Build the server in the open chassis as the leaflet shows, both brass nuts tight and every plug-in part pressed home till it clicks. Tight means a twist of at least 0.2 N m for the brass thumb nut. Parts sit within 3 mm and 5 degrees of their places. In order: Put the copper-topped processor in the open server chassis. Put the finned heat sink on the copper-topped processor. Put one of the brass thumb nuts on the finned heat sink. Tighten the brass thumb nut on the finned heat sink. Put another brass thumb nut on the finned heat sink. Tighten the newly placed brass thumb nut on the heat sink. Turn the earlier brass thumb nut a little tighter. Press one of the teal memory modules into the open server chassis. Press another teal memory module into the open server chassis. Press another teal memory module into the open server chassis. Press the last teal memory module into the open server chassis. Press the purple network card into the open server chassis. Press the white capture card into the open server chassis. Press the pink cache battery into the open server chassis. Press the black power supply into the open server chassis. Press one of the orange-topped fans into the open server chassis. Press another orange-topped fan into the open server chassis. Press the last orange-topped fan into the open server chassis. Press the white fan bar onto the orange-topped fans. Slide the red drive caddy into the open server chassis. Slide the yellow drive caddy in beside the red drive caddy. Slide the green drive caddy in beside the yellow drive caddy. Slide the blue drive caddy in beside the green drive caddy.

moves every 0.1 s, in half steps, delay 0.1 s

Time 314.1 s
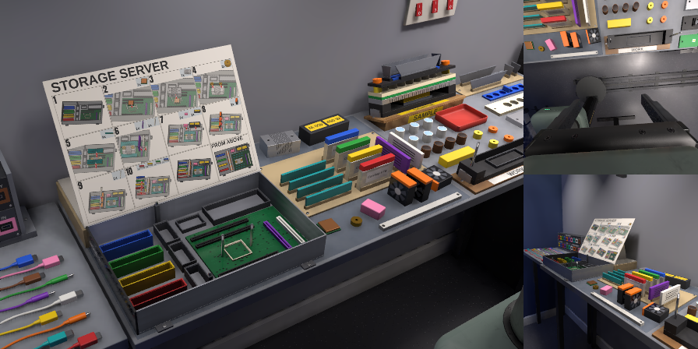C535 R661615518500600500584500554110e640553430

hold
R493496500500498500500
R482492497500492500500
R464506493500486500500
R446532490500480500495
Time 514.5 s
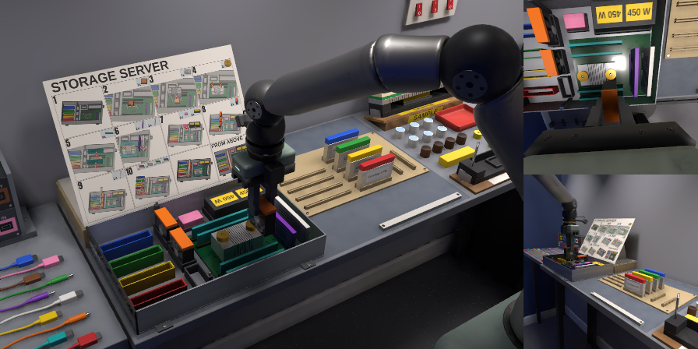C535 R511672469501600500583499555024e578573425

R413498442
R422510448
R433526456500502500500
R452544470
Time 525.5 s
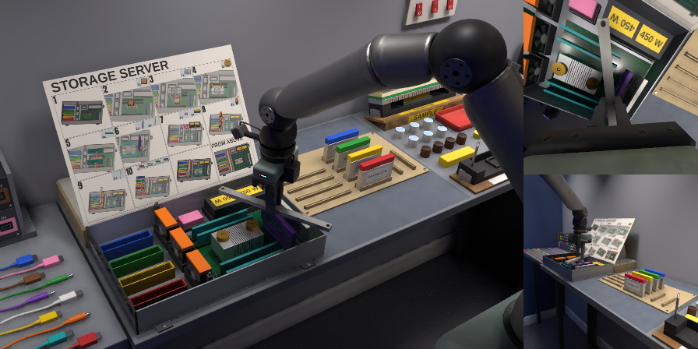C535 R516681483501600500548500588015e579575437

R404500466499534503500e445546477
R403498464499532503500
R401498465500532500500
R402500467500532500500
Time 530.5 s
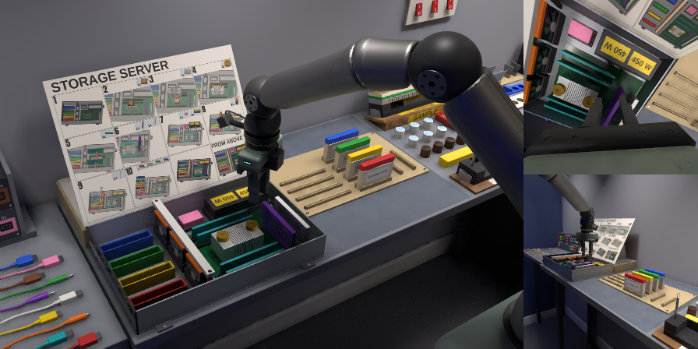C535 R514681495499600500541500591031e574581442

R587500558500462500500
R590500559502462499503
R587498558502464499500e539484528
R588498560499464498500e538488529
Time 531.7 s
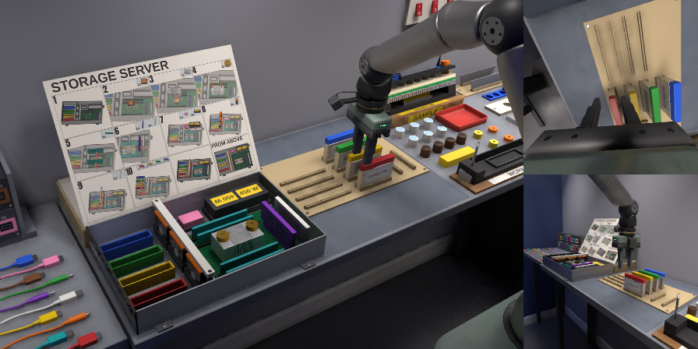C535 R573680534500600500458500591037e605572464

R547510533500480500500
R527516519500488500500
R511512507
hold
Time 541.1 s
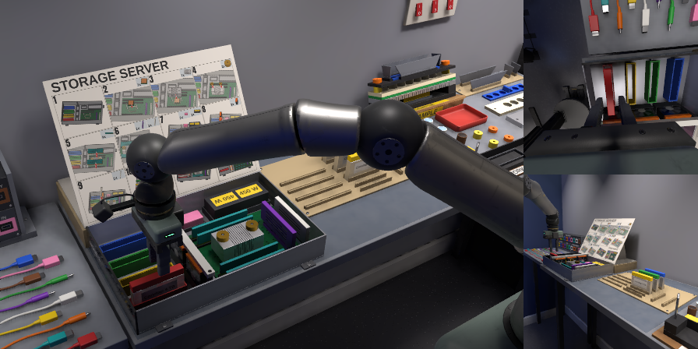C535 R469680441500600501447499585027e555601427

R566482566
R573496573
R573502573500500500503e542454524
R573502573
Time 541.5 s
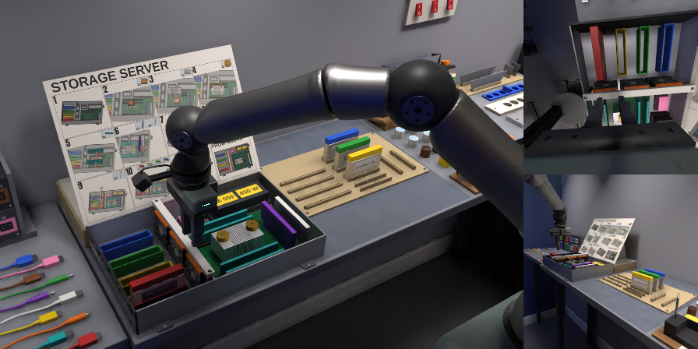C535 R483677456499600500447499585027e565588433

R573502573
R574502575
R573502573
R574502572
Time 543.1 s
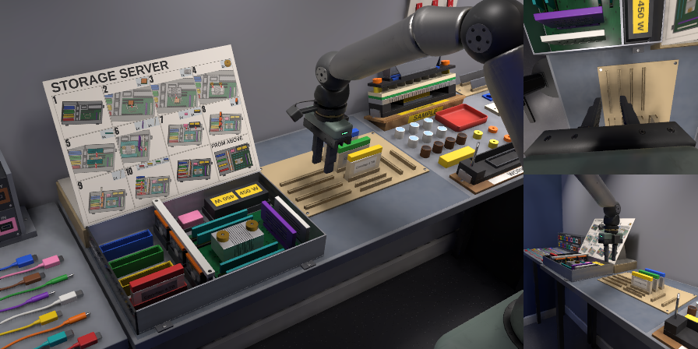C535 R549679522500600500446500584033e597574460

R573504573500500500503
R573504573
R572502572
R563502565
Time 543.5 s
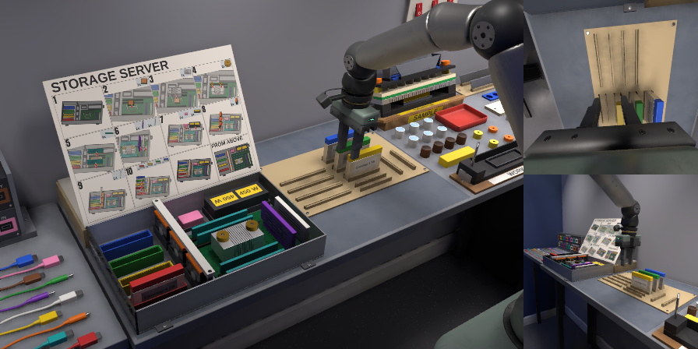C535 R565679539500600500446500584036e603576469

R555504556
R538510538
R522516522
R509512511
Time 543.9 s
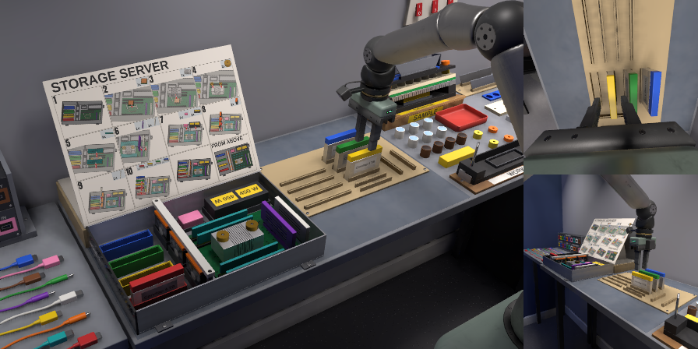C535 R576681549500600500446500584036e608580476

hold
hold
hold
hold
R499520498
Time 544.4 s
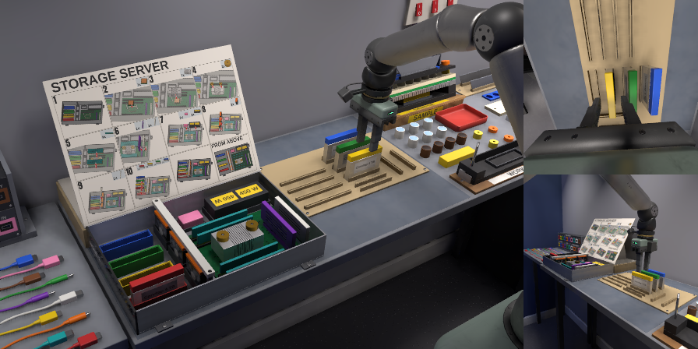C535 R577682550500600500446500584036e608581477

R499538498e488514507
R500540500
R498530501
R500518500
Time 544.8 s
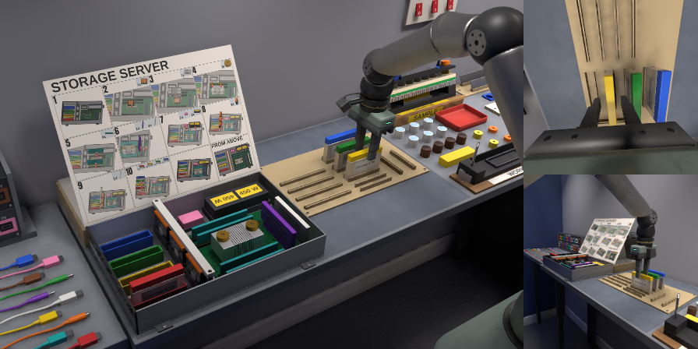C535 R577689550500600500446500584036e606583478

hold
hold
R500500500500500500464
hold
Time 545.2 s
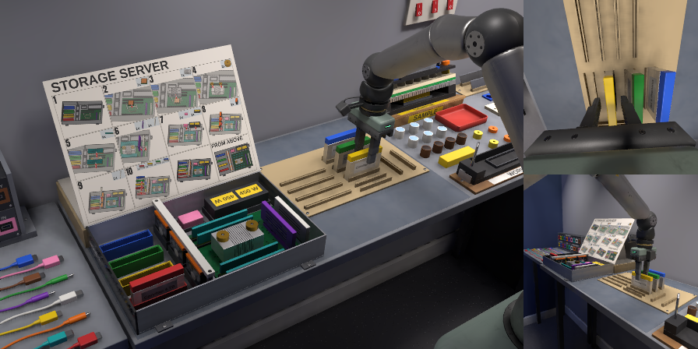C535 R577691550500600500446500584036e606584479

hold
hold
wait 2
R500478500
R496456498
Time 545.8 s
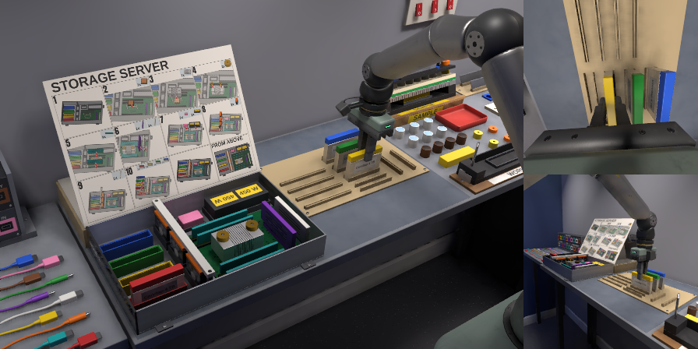C535 R577691550500600500446500584015e606584479

R487436489
R473430477
R450444457
R433466440
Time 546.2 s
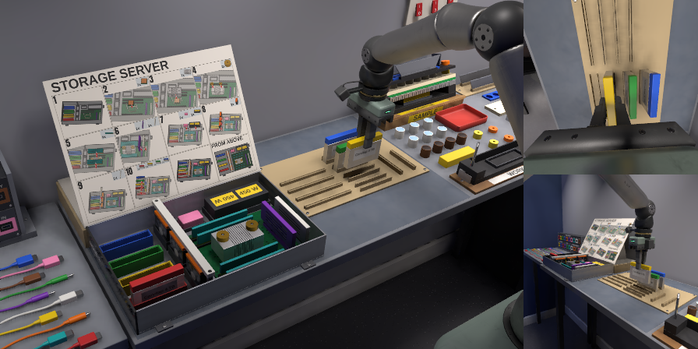C535 R573678547500600500446500584015e607579474

R421482432
R420488431
R420488431
R420488431
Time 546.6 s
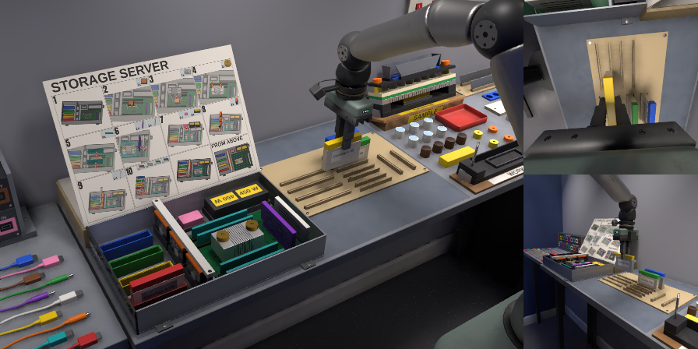C535 R557673533500600500446500584015e602574465

R420490431
R420490431e466498465
R420488431
R420488431
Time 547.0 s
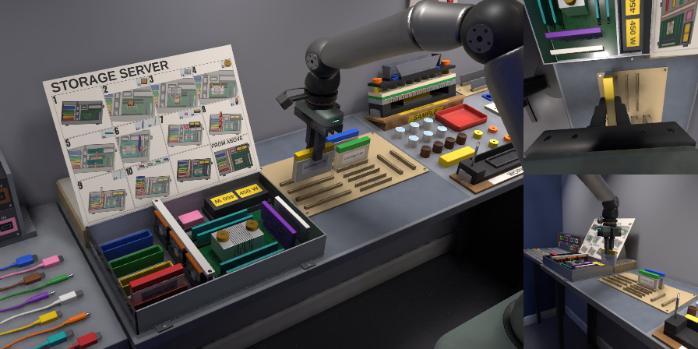C535 R539671517500600500446500584015e595573457

R423490431
R420490431
R420490431
R420490431
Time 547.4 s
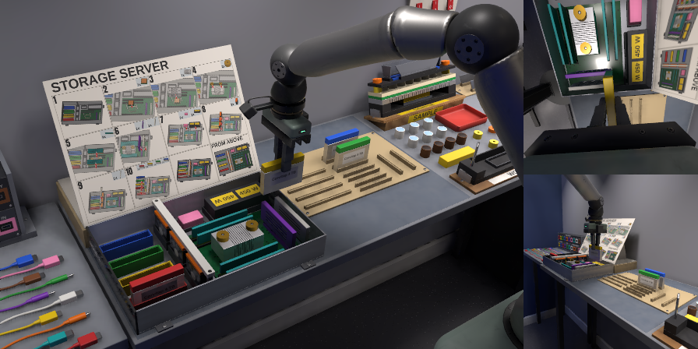C535 R521668502500600500446500584015e588574451

R420488431
R422488430
R422490430
R421490432
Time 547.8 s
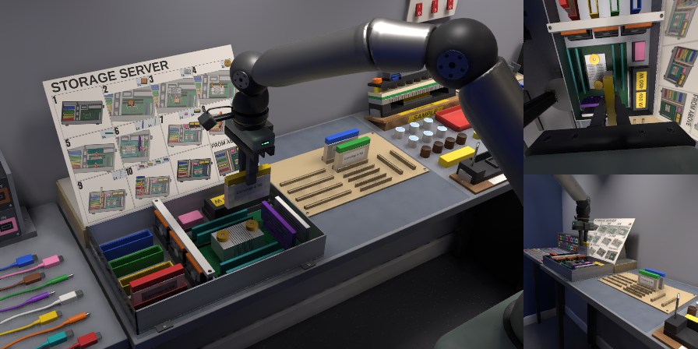C535 R503666486500600500447500584015e579578446

R421490432
R420490431
R420490431
R421492432
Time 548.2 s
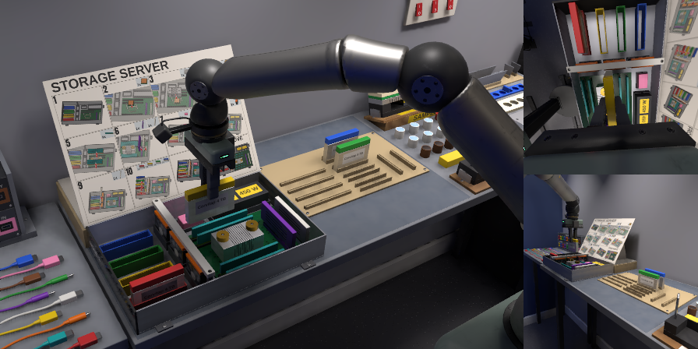C535 R486664470500600500446500584015e569586440

R422502434
R427514438
R440530452
R454542469
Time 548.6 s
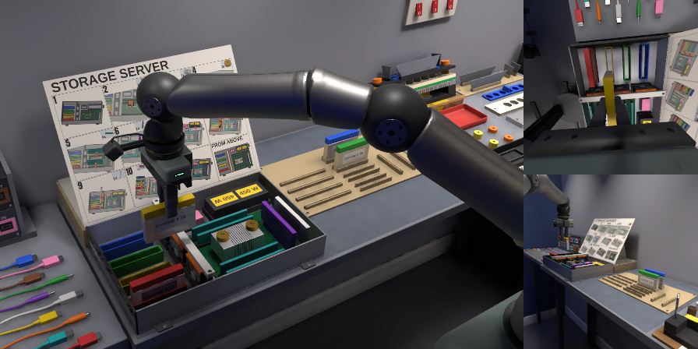C535 R468665455500600500446500584015e556601435

R467554482
R478560490
R485552495
R490538499
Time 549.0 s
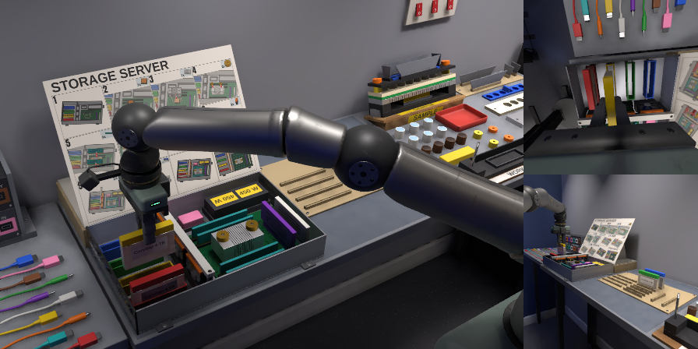C535 R461676450500600500446500584015e549616433

R498522501
hold
hold
hold
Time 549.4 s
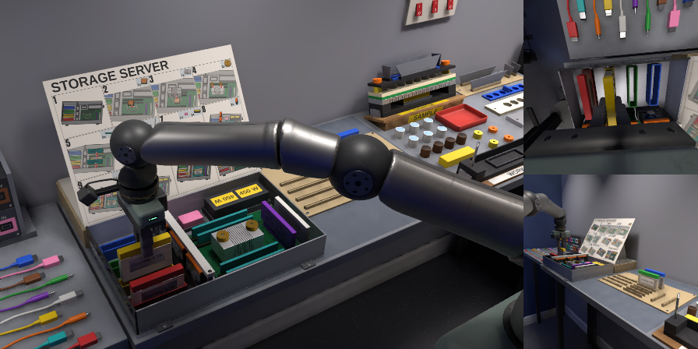C535 R459682450500600500446500584015e548619433

hold
R498502501
R497506502
R498508501499500498500
R500506500
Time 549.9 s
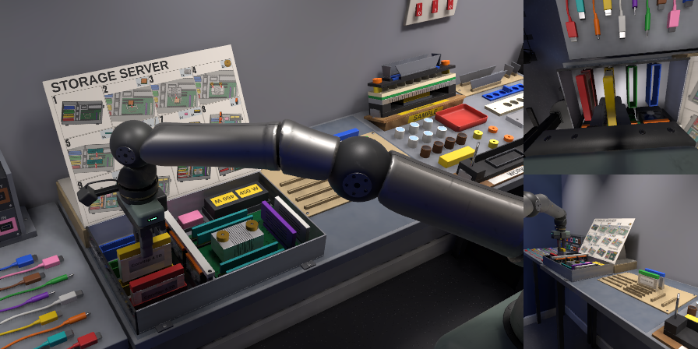C535 R459683450500600500446500584015e548620433

R500508500
R500510500
R500512500
R502514499
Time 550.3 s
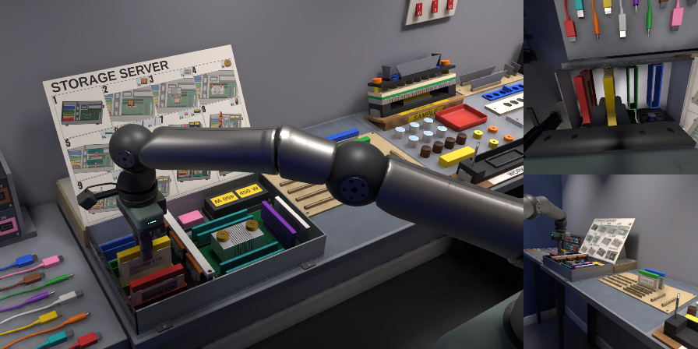C535 R459685451501600499446501584015e547622433

R502516499
R500514500
R500514500
R500516500
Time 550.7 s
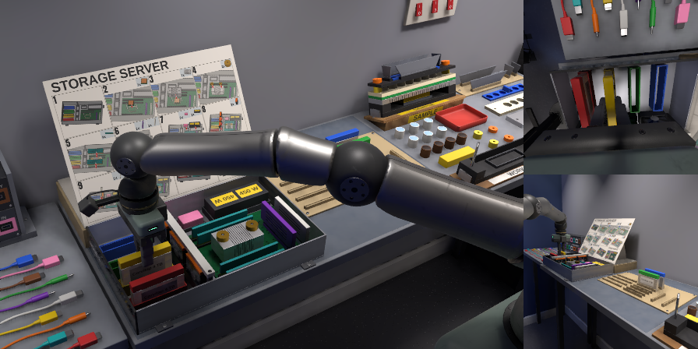C535 R459689450501600499446501584015e547623433

R500518500
R502520499
R502524499
R502534499
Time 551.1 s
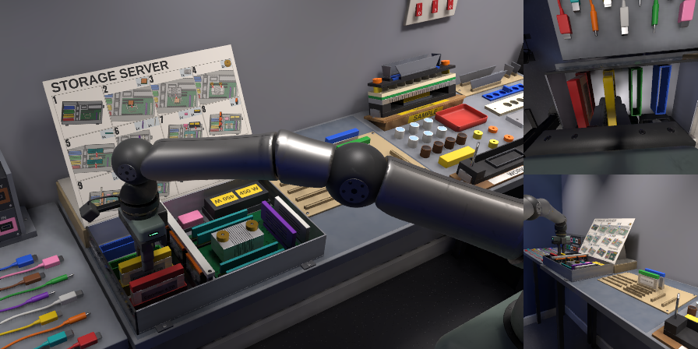C535 R459691450500600500446500584015e547623433

R502542499
R503550498
hold
hold
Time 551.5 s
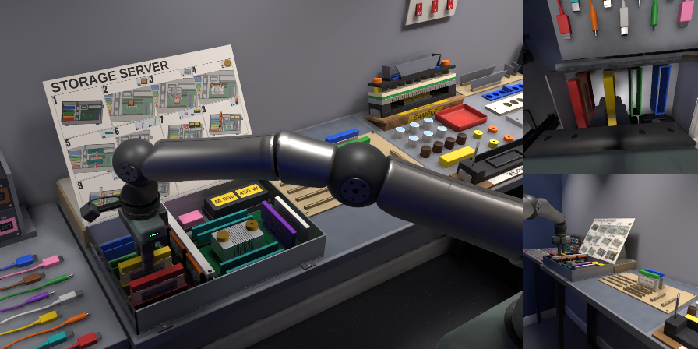C535 R459691450499600500446500584015e547623433

R502532499
R502514499
R500504500
R500500500499500498513
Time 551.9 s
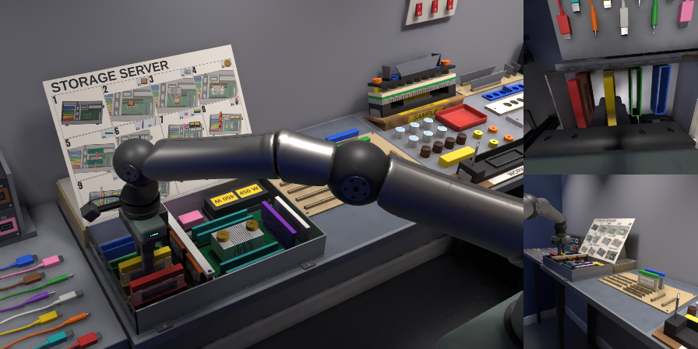C535 R459691450499600500446500584015e548622433

R500498500
hold
hold
hold
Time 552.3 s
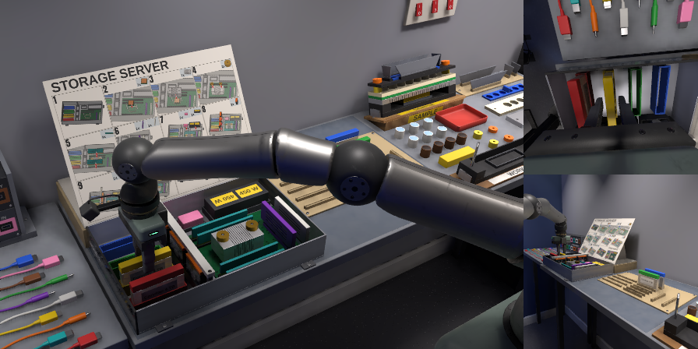C535 R459691450500600499446500584028e547622434

hold
R500480500
R504458502
R518442515
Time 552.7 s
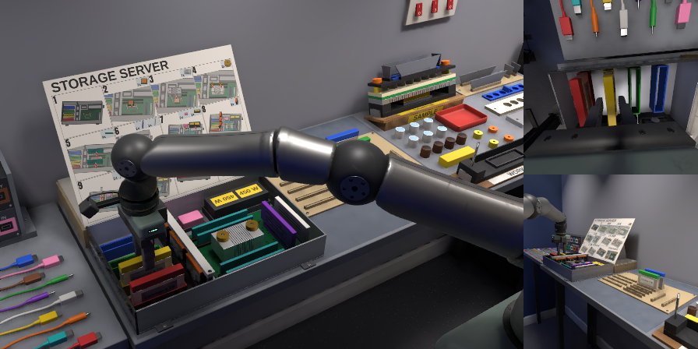C535 R459688450500600499446501584028e548622433

R531440530498500501500
R550458550498500504500e543408519
R566484566496500505500
R574496572497500506500
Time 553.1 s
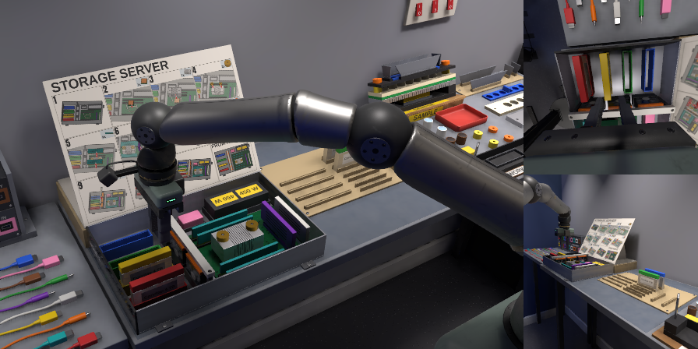C535 R468678459498600498446501584028e554607436

R574500572497500506503
R575500570496500505500
R573502571496500505500
R572502572496500505500
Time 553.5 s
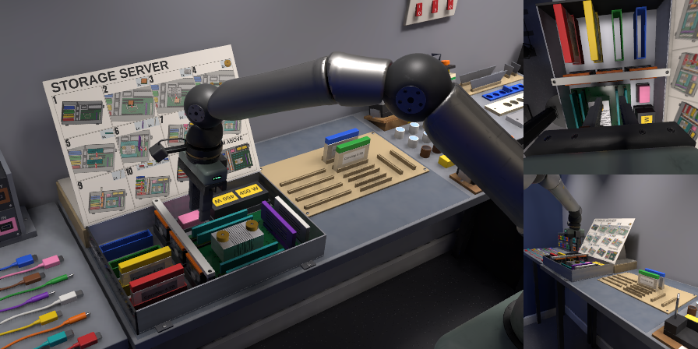C535 R485677475493600495446501584031e566591445

R572500572498500504500
R574502572498500504500
R573502571497500506500
R572500572497500506500
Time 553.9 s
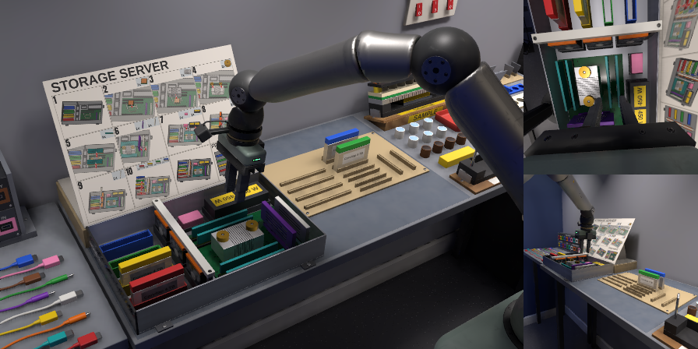C535 R501678491489599493446500584031e578584453

R574500572496500505500
R573502571496500505500e541490531
R573502571496500505503
R572500572496500505500
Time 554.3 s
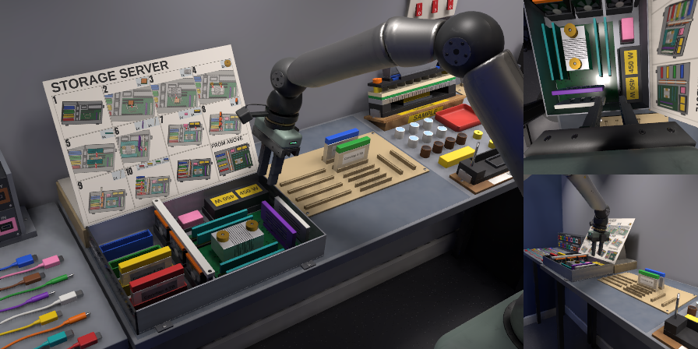C535 R518678507485598490446500584031e588580461

R573502573497500506500
R573502571497500506500
R573502571498500504500
R572502572496500505500
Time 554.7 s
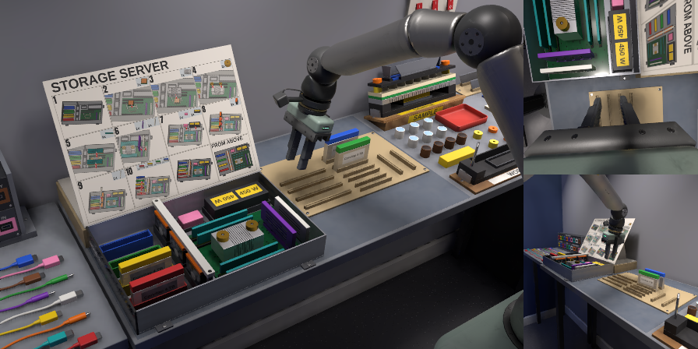C535 R534678524480597487446500584034e598580470

R572502572497500506500
R574500572497500506500
R574500572496500505503
R573502571496502505500
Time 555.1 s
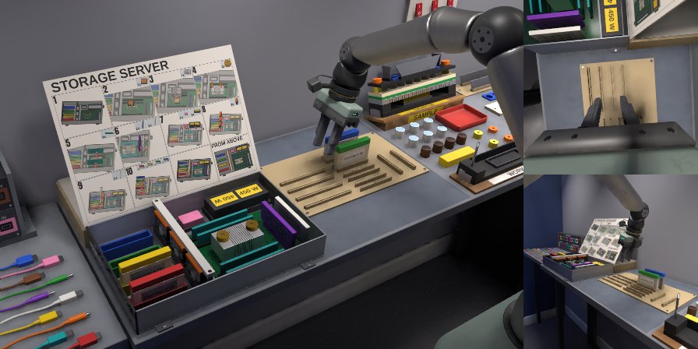C535 R551678540476596484446500584034e607583478

R571502570499502505500e530526536
R565500564499500505500
R555504556498500504500
R538510538
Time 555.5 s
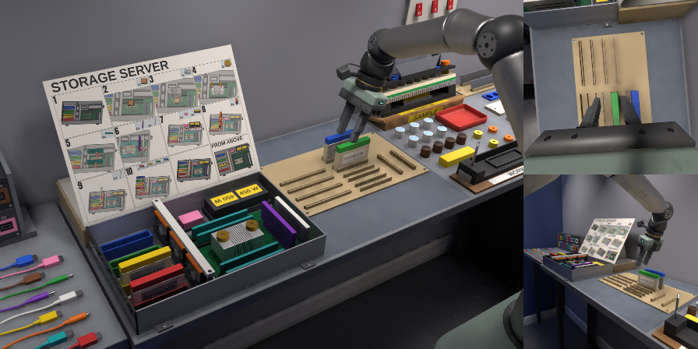C535 R566679555472594482446500584037e615589487

R521516520499500503500
R509512508
R504506502500500500500
hold
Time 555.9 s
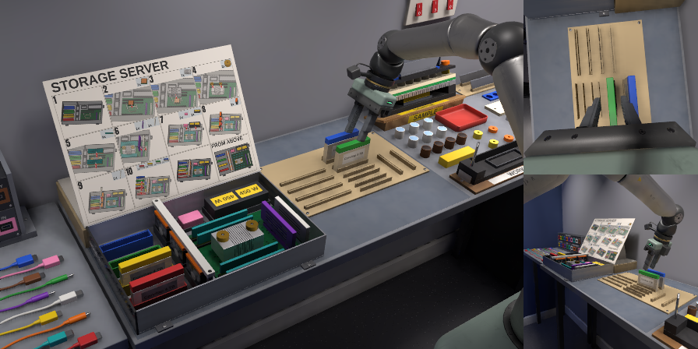C535 R570681559471594481447500585037e618594491

hold
hold
R500518500
R500536500
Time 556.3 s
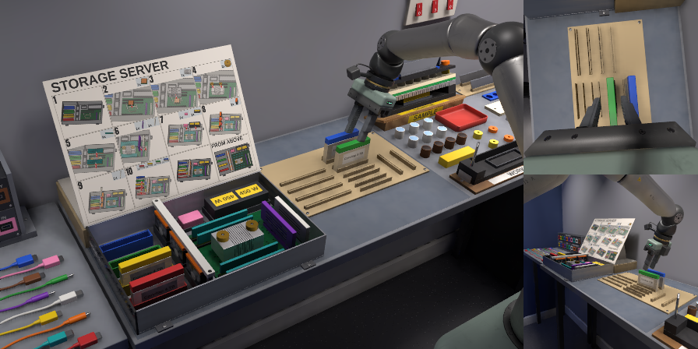C535 R570682559471594482447500585037e618594491

R499540503
R499532503
R500518500
hold
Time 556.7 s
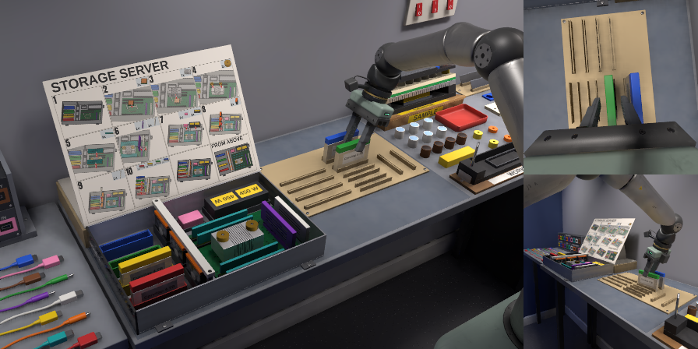C535 R570689559471594481446500584037e617597493

hold
R500500500500500500463
hold
hold
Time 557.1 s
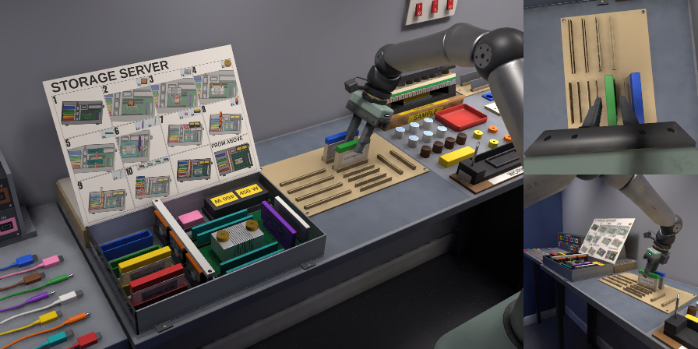C535 R570690559471594481446500584017e617597493

hold
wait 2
R500480500
R496458498
R482444485
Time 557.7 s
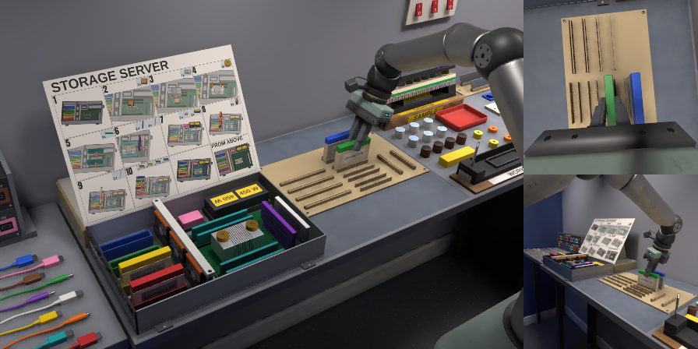C535 R570688559471594481446500584015e617597493

R464442470
R441458454
R425476439
R420486433
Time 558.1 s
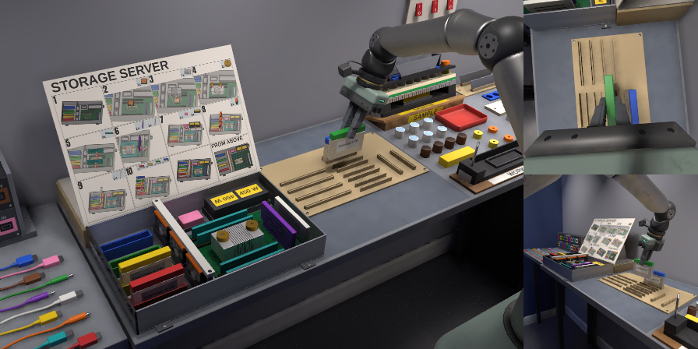C535 R562677553471594482447500585015e615589487

R420486433
R420486433
R418486434e461482465
R420486433
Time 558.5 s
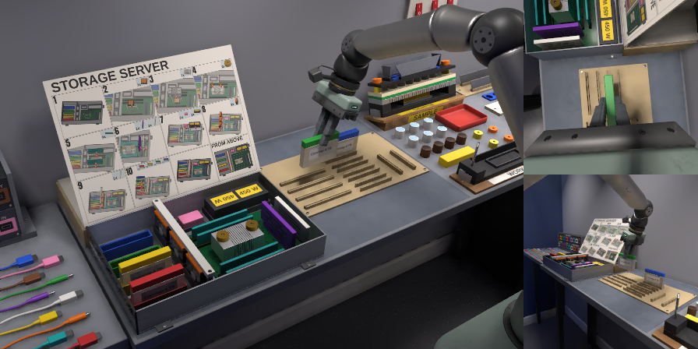C535 R544674538471594482447500585015e608584480

R420486433
R422488434
R421486435
R420486433
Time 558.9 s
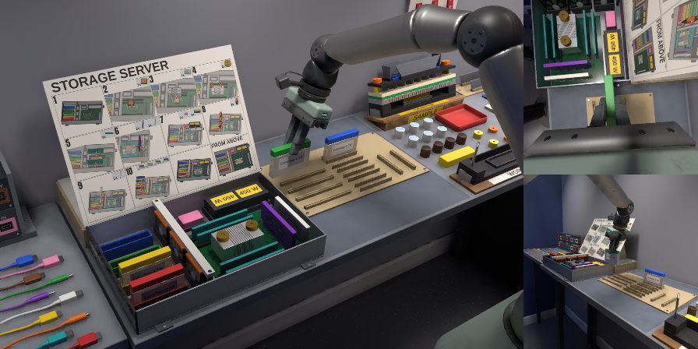C535 R526672523471594481446500584015e599581472

R420486433
R418486434
R418486434
R420486433
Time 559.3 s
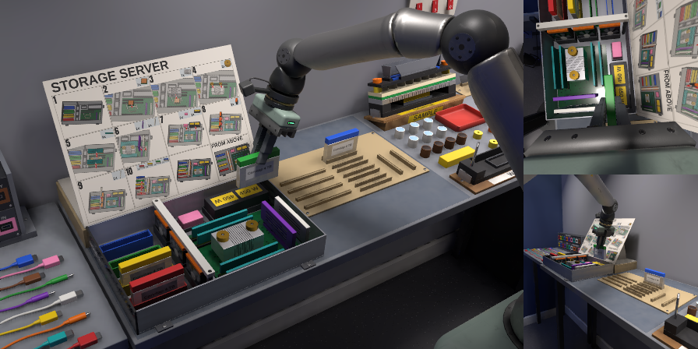C535 R508669508471594481446500584015e591581466

R421486435
R421488435
R420488433
R420486433e449526465
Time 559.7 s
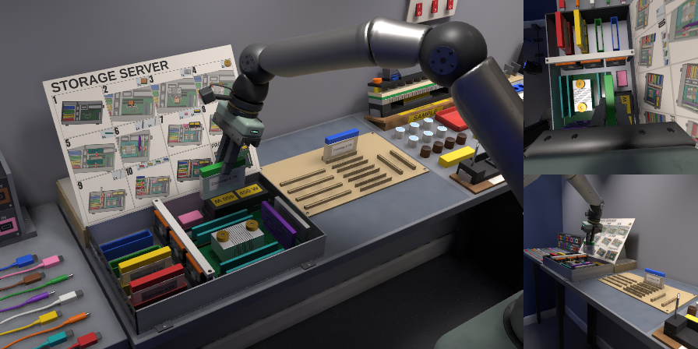C535 R490666493471594482447500584015e581585460

R420486433
R420488433
R421488435
R422498437
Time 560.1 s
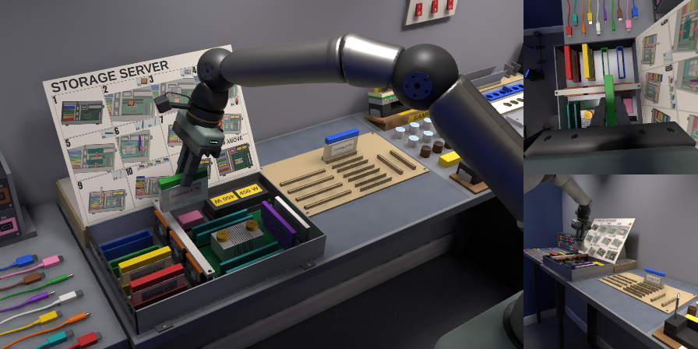C535 R472663478471594481446500584015e570592453

R425508439
R441526451
R458542464
R474554478
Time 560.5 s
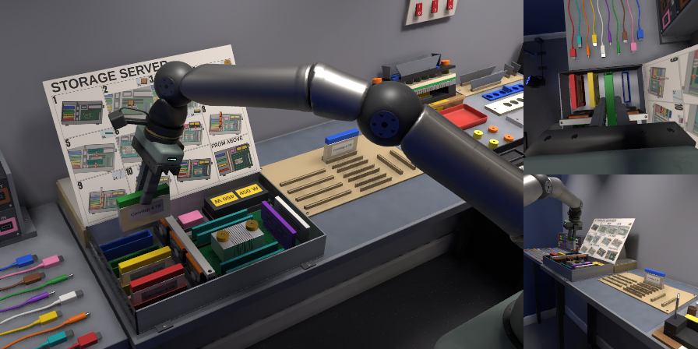C535 R456666465471594482446500584015e558605447

R484560488
R493552495
R498542497
R500520500
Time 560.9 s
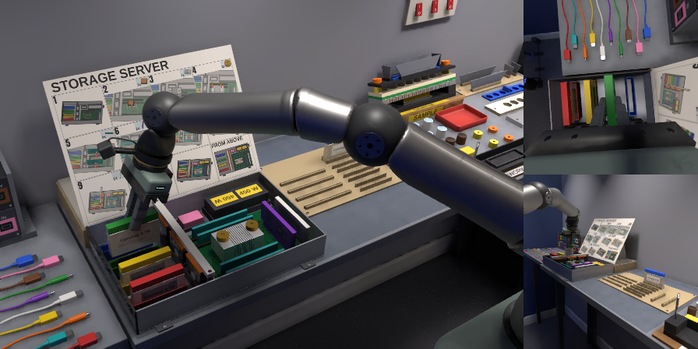C535 R451678461471594481446500584015e554612446

hold
R500498500
hold
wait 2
R501502502
